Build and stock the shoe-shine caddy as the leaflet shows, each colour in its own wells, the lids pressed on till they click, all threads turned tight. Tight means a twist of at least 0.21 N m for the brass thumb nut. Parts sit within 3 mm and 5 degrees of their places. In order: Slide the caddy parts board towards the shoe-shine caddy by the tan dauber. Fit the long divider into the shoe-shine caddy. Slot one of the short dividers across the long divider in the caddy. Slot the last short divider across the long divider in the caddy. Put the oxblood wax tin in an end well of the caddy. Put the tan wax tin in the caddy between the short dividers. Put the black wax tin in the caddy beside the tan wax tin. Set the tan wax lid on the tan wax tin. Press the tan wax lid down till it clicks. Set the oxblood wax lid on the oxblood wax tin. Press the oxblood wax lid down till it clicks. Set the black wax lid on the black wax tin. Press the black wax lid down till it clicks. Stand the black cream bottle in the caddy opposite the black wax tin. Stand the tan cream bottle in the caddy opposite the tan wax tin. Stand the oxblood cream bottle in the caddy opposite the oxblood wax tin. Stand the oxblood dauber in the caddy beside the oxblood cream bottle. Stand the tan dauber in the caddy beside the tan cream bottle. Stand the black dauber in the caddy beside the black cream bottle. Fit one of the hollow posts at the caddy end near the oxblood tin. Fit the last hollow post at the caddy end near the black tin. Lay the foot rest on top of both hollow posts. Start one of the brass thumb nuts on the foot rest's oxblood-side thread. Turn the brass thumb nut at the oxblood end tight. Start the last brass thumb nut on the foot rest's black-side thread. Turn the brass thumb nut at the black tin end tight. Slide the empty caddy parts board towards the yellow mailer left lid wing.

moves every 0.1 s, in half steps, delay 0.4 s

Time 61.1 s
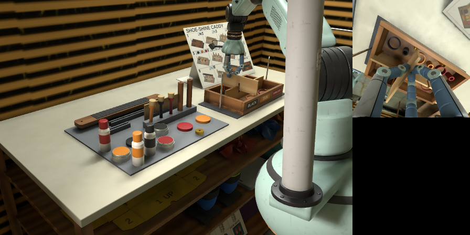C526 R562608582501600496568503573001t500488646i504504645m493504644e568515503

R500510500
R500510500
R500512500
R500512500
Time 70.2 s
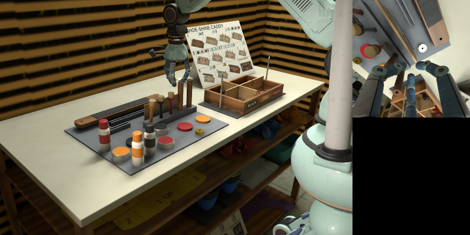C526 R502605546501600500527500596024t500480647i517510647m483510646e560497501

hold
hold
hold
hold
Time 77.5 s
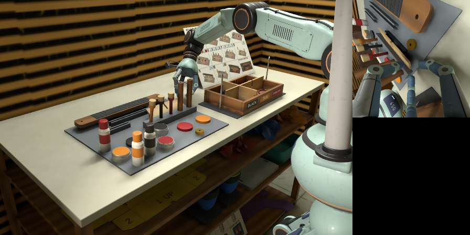C526 R508622560478573436563561548036t500474647i522513646m478513647e565542533

R491506476
R494504480
R496502491
hold
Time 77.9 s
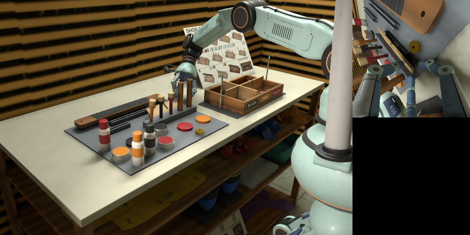C526 R506625555478573435563562547036t500474647i522513646m478513647e564540531

hold
Rt500505500i497498500m504497500
hold
Rt500505500i497498500m504497500
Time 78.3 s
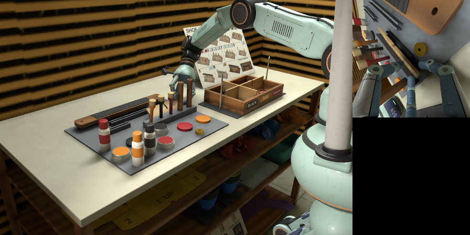C526 R505626551478573435563562547036t500474647i522513646m478513647e562537530

Rt500505500i496498500m505498500
Rt500505500i496498500m505498500
Rt500505500i496498500m505498500
Rt500505500i496497500m505497500
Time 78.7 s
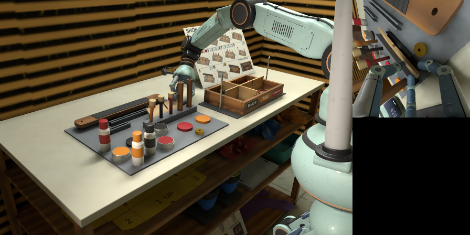C526 R505626551478573435563562547030t500477647i521512646m480511647e562537530

Rt500505500i496497500m505497499
Rt500505500i496497500m506497499
Rt500506500i496498500m506497499
Rt500506500i500500499m506498500
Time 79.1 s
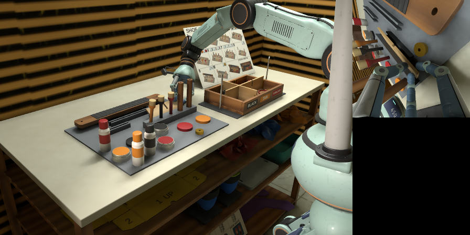C526 R505626551478573435563562547019t500484647i516510646m484509647e562537530

Rt500507499i500500499m506498499
Rt500508498m507498499
Rm507497499
Rt500511494i489493494m512495493
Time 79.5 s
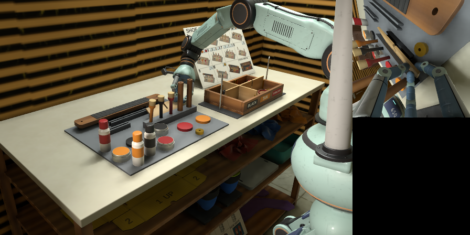C526 R505626551478573435563562547012t500487648i514508647m488505647e562537530

Rt500518489i479487487m521490485
Rt500523485i472483481m527487478
Ri473484481m525488480
hold
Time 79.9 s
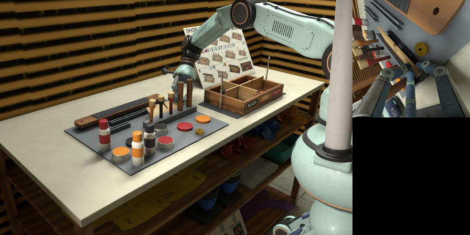C526 R505626551478572435563562547009t500491648i516510647m491503648e562537530

hold
R499498504
R497492504
R498484502
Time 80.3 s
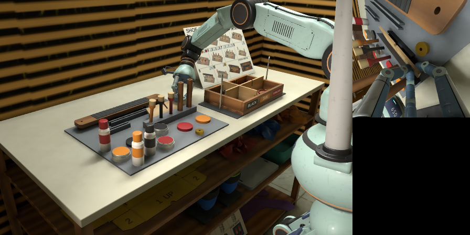C526 R505626550478572434563562547004t500492647i514508646m494501645e562537530

R498480502
R500474502
R500468502
R500464502
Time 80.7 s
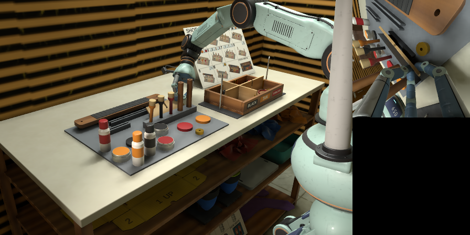C526 R505624551478572434563562547002t500494646i514508646m495502645e562537530

R498462500
R498460502
R500462502t500515491i482490489m517490488
R500464502t500514492i483490490m516491489
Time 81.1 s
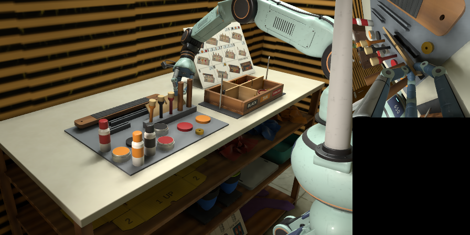C526 R505618551478573435563562547001t500494646i513506646m496503645e563533529

R500468500
R500470500m517491488
R500474500
R500478500
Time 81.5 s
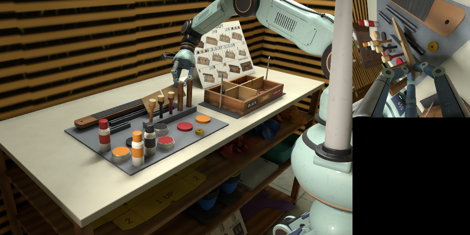C526 R505610552478573435563561547001t500494646i511507645m495502645e564527528

R498480502
R498484502
R500488500
hold
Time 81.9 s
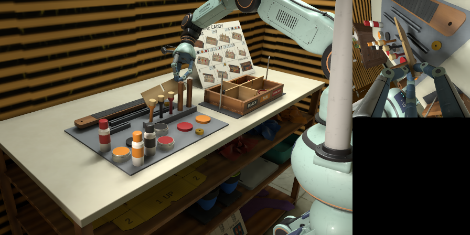C526 R504604552478573435563561547001t500493646i511507645m494502645e564524527

R500498500
hold
hold
hold
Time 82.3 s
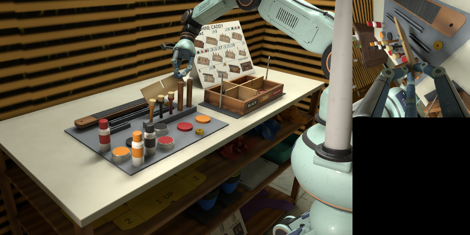C526 R504600552478573435563561547001t500493646i511507645m494502645e565522526

R503490507510494490500
R503480513522486482500
R503472515527484479500t500516491i483489489m518491487
R507472518525484477500t500515491i484490490m517491488
R510472522525484477500
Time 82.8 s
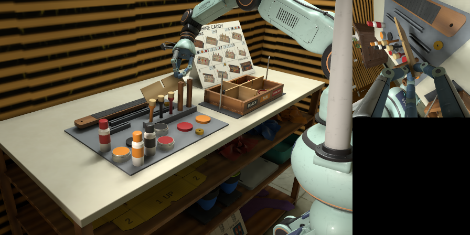C526 R504600552479573435564560548001t500493646i511507645m494502645e565522526

R514474523525482477500t500516491i483489489m518491487
R517474526525482477500t500518489i480488487m520489485
R519476528525484477500t500520487i478486484m523488482
R521478529525484479500i477486484m524487481
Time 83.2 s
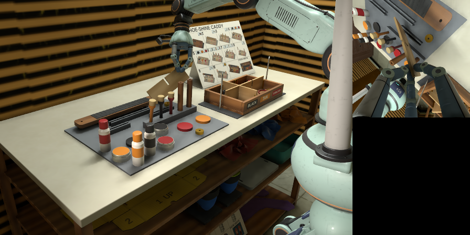C526 R506595556496585448565542563001t500494646i511507645m494502645e561521523

R524480532525482477500
R526484532525484477500t500520487
R528488532525484477500
R530492533525482479500
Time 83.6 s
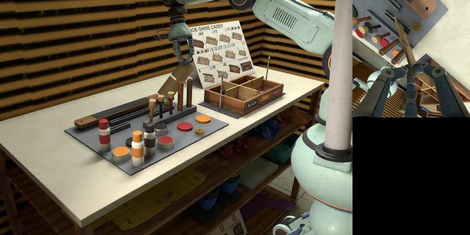C526 R511589563520593468560514578001t500494646i511507645m494502645e558521520

R532496533527482477500
R532500531527484477500
R530502531525484477500
R531506529525484479500
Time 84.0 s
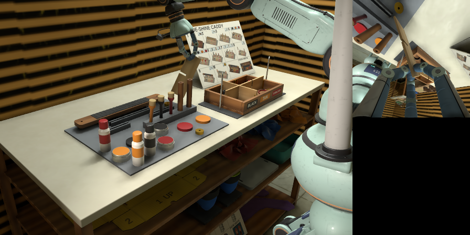C526 R516586569536592486552492585001t500494646i511507645m494502645e555521517

R529510526525482479500
R528512524527482477500
R524514521525484477500
R521516519525484477500
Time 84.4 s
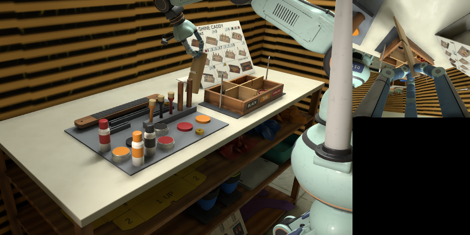C526 R525586578553584512536465587001t500494646i511507645m494502645e554517514

R519520516525484477500t500518489i480488487m521489484
R518520512525484479500t500519487i478487484m523488482
R514520509527482479500t500518489i480487487m521489484
R511520508527482477500t500515491i484490490m517491488
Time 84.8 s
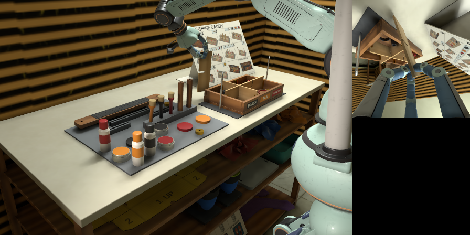C526 R531588584564569534517445582001t500494646i511507645m494502645e554514511

R509520506525484479500
R507518506515492487500
R505514503
R504508503500500500500
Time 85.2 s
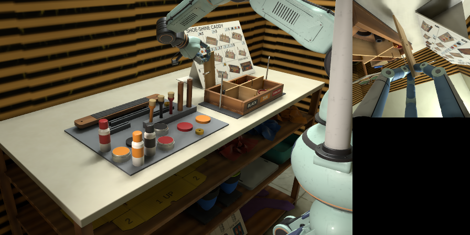C526 R535592588568549554496428570001t500494646i511507645m494502645e551514508

hold
hold
hold
hold
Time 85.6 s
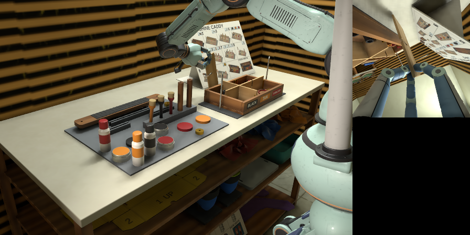C526 R536595589568539562487423563001t500494646i511507645m494502646e549518508

R496506497t500513493i486491492m515493490
R493510493t500511494i488492493m513494492
R492508490t500510495i489493494m512494493
R492504490i490493494m511495493
R490504490t500509495i491494495m510495494
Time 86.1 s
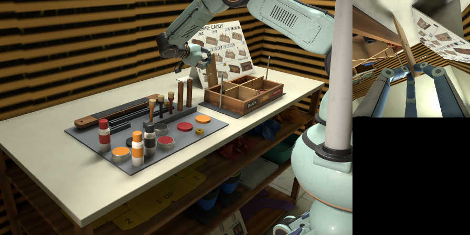C526 R536595589568539562487423563001t500494646i511507645m494502646e549518508

R488504487m510496494
R488506487i491494495
R486506487t500508495m509496494
R485506485i492494496
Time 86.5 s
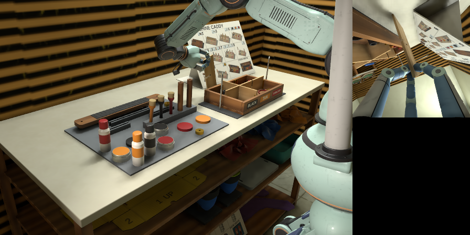C526 R534597587568539562487423563002t500493647i511507645m494502646e548519508

R485506485t500508496m509496495
R485508485
R485510483
R483510482493500507500
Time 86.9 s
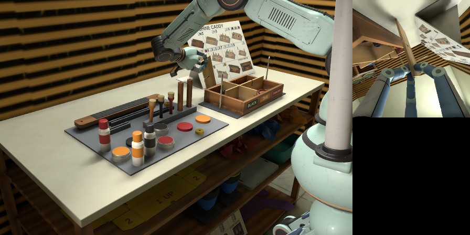C526 R531598584568539562487423563002t500493646i511508646m494502646e546520506

R481508482487500514500
R483508482484500517500
R483510482484500519500
R483512484484500519500
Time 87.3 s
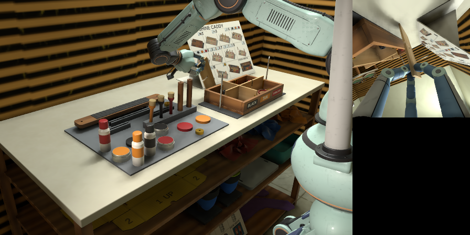C526 R528600580568539562487424563002t500493647i512508646m494503646e544522505

R485512485484500517500
R485514483484500517500
R485516483484500519500
R485516485484500519500
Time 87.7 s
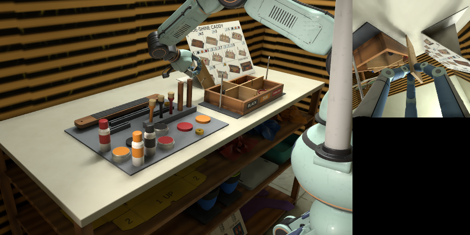C526 R524602576562555556497430572003t500493647i512508646m494503646e545518503

R485516485482500517500
R485518485482500517500
R486518487484500519500
R488520487484500519500
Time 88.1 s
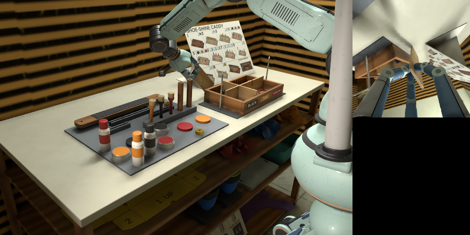C526 R521605573555567550504438578003t500493647i512507646m494503646e547514503

R488520487484500517500
R488522489484500517500
R490522490484500517500
R492522490484500519500
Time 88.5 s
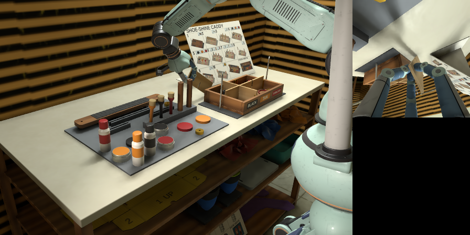C526 R517610569543581540513451586003t500493647i512507646m494503646e549511503

R493520493484500519500
R493520494484500517500i491494495
R495522495484500517500i491495495
R497522495484500517500
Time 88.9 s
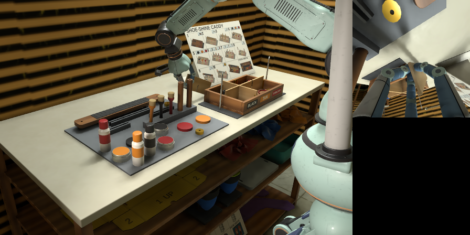C526 R514616566533590530518463591003t500493647i512507646m494503646e551510505

R498520498484500519500
R498520500484500519500
R498520500484500517500i491494495
R500520498484500517500i492494495
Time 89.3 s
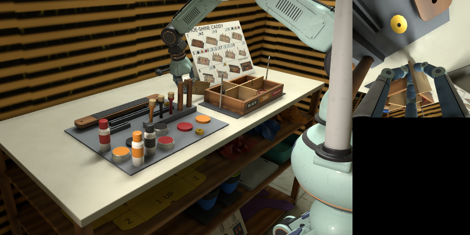C526 R512620564520596519522477595003t500493647i512507646m494503646e554509508

R500518498484500517500
R500516500490500510500
R498516500
R498514498
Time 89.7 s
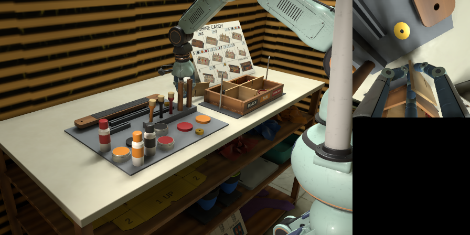C526 R512624564509599509524490596003t500493647i512508646m494503646e557509511

R500512498
hold
R500502500
hold
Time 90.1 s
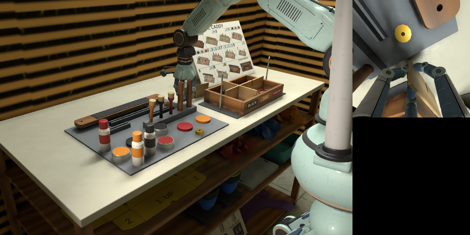C526 R511628563501600501525499597003t500493647i512507646m494503646e559511514

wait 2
R500502500498500500500
R500506500496500497500
R502508502495500495500
R499508504
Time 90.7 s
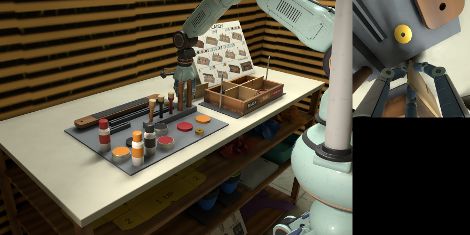C526 R511630563501600501525499597003t500493647i512507646m494503646e558512514

R500506502
hold
R500500500
hold
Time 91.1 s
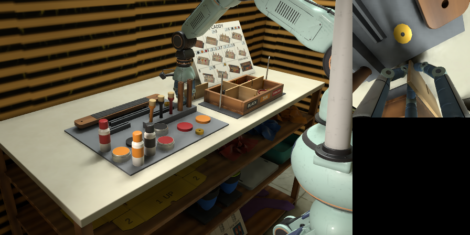C526 R511631563503600499525500597003t500493647i512507646m494503646e558514515

hold
hold
hold
hold
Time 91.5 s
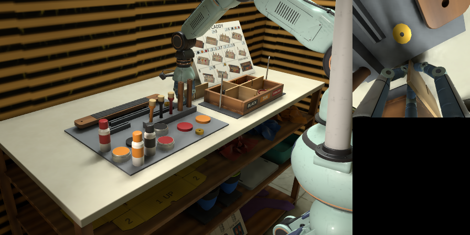C526 R511631563503600498525501597002t500493647i512507646m494503646e557515515

Rt500505498i495497498m505497497
Rt500501500i499499500m501500500
R498500502t500498500i501501500m499501500
Rt500500499
R498502502t500498499i502501499m498501499
Rt500496500i503502500m497502500
Rt500490500i508504500m493505500
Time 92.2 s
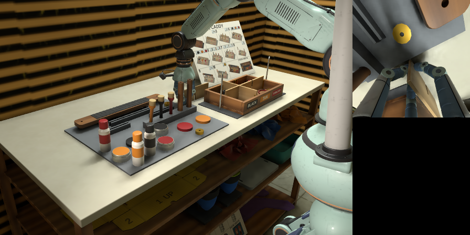C526 R511631563503600499525501597004t500493647i513508646m493503646e557515515

Rt500491500m493505501
Rm494504501
R502498500i502501501
R504492503
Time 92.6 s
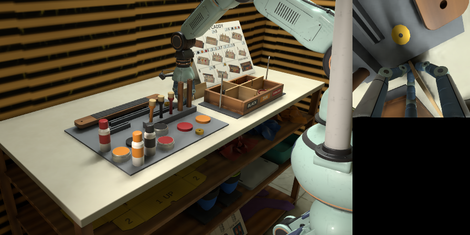C526 R511632564503600498525501597010t500489647i516509646m491505646e557515516

R505486505
R507482506
R507478506500502502500
R507478506i495497500
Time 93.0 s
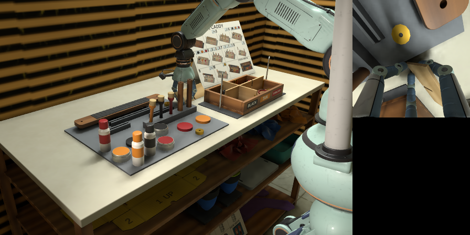C526 R511631564503600498525501597025t500482646i522513646m484509647e557515516

R507478507
R507478507i495497499
R507478507502502500500t500504499i496498498m504498498
R507482506t500507497i493496496m509495496
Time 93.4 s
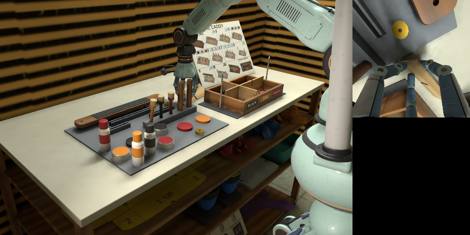C526 R512628565503600498525501597026t500481647i522513647m484509647e559512515

R505484505
Rt500504499i496498498m505497498
Rt500500501i500500501m500500501
Ri502501501m498501501
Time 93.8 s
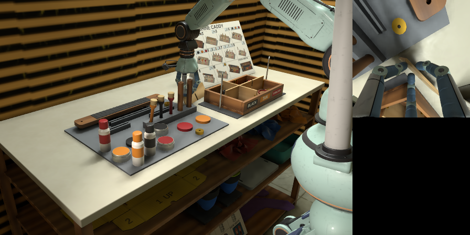C526 R514622567502600499526500597019t500483646i517510646m485508646e561509515

Rm498501502
Rt500496501i501501501m496503502
Rt500495501i502501501m494504502
hold
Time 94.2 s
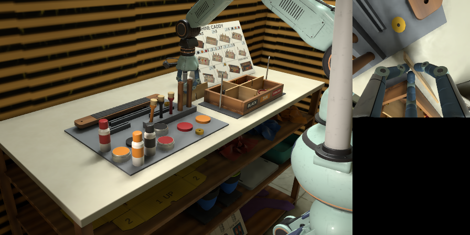C526 R514621567502600499526500596010t500487645i514508645m491505644e562508515

Ri501500501
hold
hold
hold
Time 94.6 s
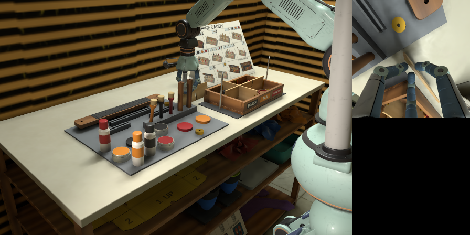C526 R514621567502600499526500596018t500483646i515509646m486508646e562508515

hold
hold
hold
hold
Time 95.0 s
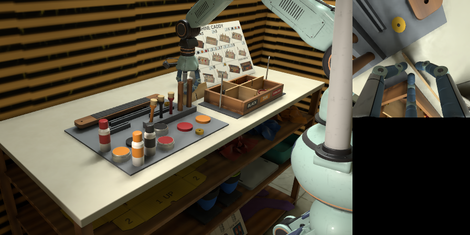C526 R514621567502600499526500596021t500482646i516509647m484509646e562508515

hold
hold
hold
hold
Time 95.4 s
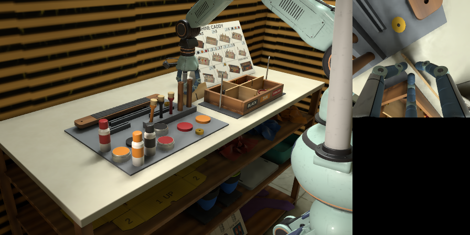C526 R514621567502600499526500596021t500482646i516509647m484509647e562508515

hold
hold
hold
hold
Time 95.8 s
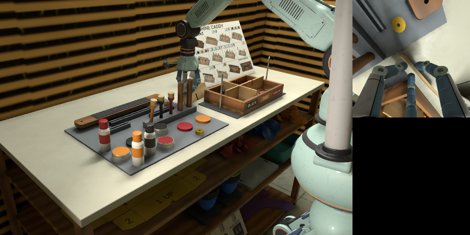C526 R514621567502600499526500596021t500482646i516509647m484509647e562508515

hold
hold
hold
hold
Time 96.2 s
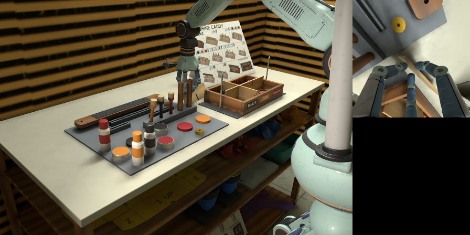C526 R514621567502600499526500596021t500482646i516509647m484509647e562508515

hold
hold
R500482498
R500464498t500493500i505503500m495503500
